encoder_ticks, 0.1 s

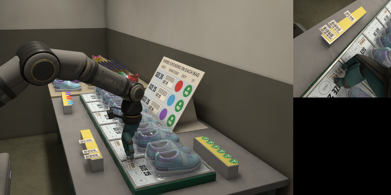R joints -2 51 18 71 -16 61 -65, 537 91 31, -3 -60 -80, 4 80 -60, 11, tips 12 23 104, 12 56 105, 5 36 62. Torso joints 537. Base. Camera 271 -722 505, 35 89 -30, 93 -36 1
2023,2626,2254,2855,1865,2739,1307,11,12,23,104,12,56,105,5,36,62,537,0,0,2048

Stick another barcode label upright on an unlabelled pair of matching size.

2186,2620,2361,2927,1992,2654,1156,11,12,23,104,13,56,105,5,36,62,537,0,0,2048
